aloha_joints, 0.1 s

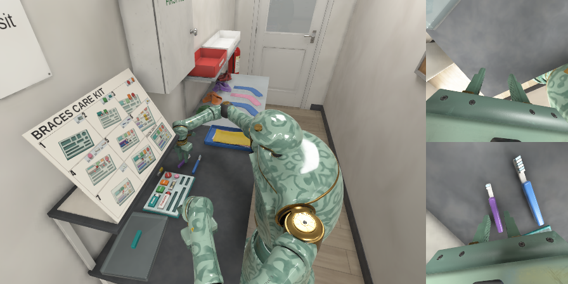R joints 95 72 -86 105 -127 103 -55, 493 -398 32, -1 0 -100, -83 56 1, 30. L joints 99 47 -73 130 140 -126 66, 409 170 124, -2 -2 -100, -88 -47 2, 50. Torso joints 192. Base. Camera 400 583 887, -6 -80 -60, -100 7 0
[1.723, 0.812, -1.278, 2.269, 2.441, -2.206, 1.154, 0.46, 1.653, 1.258, -1.497, 1.828, -2.209, 1.796, -0.960, 0.28, 0.192, 0.000, 0.000, 0.000]

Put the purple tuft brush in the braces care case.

[1.723, 0.812, -1.278, 2.269, 2.441, -2.206, 1.154, 0.46, 1.640, 1.254, -1.498, 1.824, -2.209, 1.778, -0.952, 0.28, 0.192, 0.000, 0.000, 0.000]
